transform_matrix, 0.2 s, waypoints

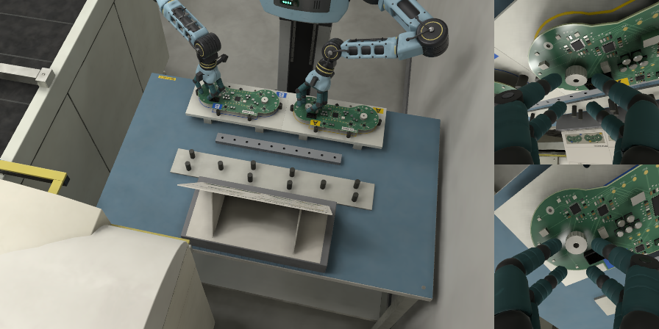R 393 -276 83, 9 -5 -99, 49 87 -1, 31, tips 18 -24 131, 19 24 131, -19 20 130, -19 -19 130. L 385 83 90, 45 -25 -85, 49 87 0, 32, tips 19 24 131, 19 -24 131, -19 -20 130, -19 20 130. Base. Camera 1472 163 1526, -49 -14 -86, -23 97 -3
right matrix: -0.867 0.492 0.085 0.393 0.489 0.871 -0.055 -0.276 -0.101 -0.006 -0.995 0.083; gripper: 0.031; thumb: 0.018 -0.024 0.131; index: 0.019 0.024 0.131; middle: -0.019 0.020 0.130; ring: -0.019 -0.019 0.130
left matrix: -0.748 0.485 0.453 0.385 0.413 0.874 -0.254 0.083 -0.519 -0.003 -0.855 0.090; gripper: 0.032; thumb: 0.019 0.024 0.131; index: 0.019 -0.024 0.131; middle: -0.019 -0.020 0.130; ring: -0.019 0.020 0.130
base: 0.000 0.000 0.000

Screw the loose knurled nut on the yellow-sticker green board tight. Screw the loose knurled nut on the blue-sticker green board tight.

right matrix: -0.995 0.017 0.100 0.395 0.016 1.000 -0.007 -0.268 -0.100 -0.006 -0.995 0.097; thumb: 0.018 -0.023 0.131; middle: -0.019 0.023 0.131; ring: -0.019 -0.023 0.131
left matrix: -0.895 -0.061 0.441 0.388 -0.058 0.998 0.021 0.090 -0.441 -0.007 -0.897 0.103; gripper: 0.031; thumb: 0.019 0.023 0.131; index: 0.019 -0.023 0.131; middle: -0.019 -0.022 0.131; ring: -0.019 0.023 0.131
